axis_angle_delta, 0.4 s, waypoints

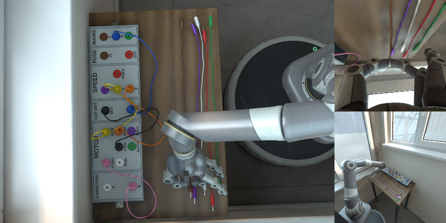R 596 98 58, 13 55 -82, -92 38 11, 4, tips 0 -16 159, 30 98 175, 0 12 161, -30 100 174. Base. Camera 614 12 1373, -4 -11 -99, -90 43 -1

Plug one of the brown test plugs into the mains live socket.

position: 0.2 -0.4 1.3; rotation: -0.95 -0.22 0.23 3.3; gripper: 0.0; thumb: 0.0 0.9 -0.5; index: 0.0 -0.1 0.0; middle: 0.0 -1.3 -0.9; ring: 0.0 -0.5 0.2
